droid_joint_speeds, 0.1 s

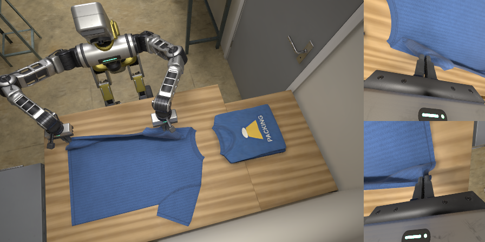R joints 125 55 -113 96 -74 90 42, 464 -296 97, 9 -1 -100, -7 -100 0, 3. L joints 121 22 -109 57 -66 93 28, 572 179 170, 13 -1 -99, -7 -100 0, 4. Torso joints 226. Base. Camera 957 110 1223, -35 14 -93, 30 95 3

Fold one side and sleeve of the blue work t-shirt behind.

[0.04, 0.07, 0.03, 0.23, 0.01, 0.01, 0.06, 0.96, 0.15, 0.32, -0.01, 0.57, -0.01, -0.03, 0.36, 1.00, 0.000, 0.058, 0.000, -0.09]
